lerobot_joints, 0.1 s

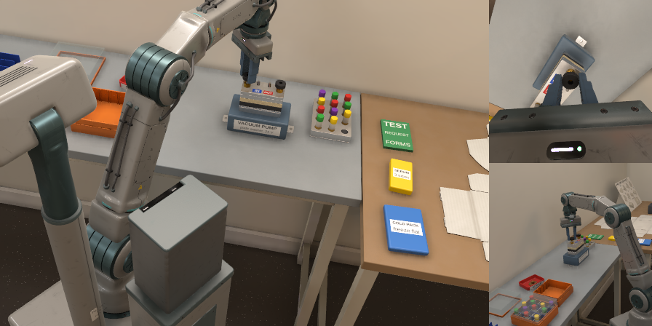R joints 79 20 0 71 0 89 -154, 152 -507 157, -1 1 -100, 96 -27 -1, 26. Torso joints 307. Base. Camera -530 353 931, 43 -56 -70, -73 -67 9
{"j1.pos": 79.3, "j2.pos": 20.1, "j3.pos": -0.4, "j4.pos": 71.2, "j5.pos": -0.2, "j6.pos": 89.1, "j7.pos": -153.9, "grip.pos": 23, "t1.pos": 306.6, "forward.pos": 0.0, "left.pos": 0.0, "turn_left.pos": 0.0}

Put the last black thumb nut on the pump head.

{"j1.pos": 79.3, "j2.pos": 20.1, "j3.pos": -0.5, "j4.pos": 71.8, "j5.pos": -0.1, "j6.pos": 88.7, "j7.pos": -153.9, "grip.pos": 16, "t1.pos": 306.6, "forward.pos": 0.0, "left.pos": 0.0, "turn_left.pos": 0.0}
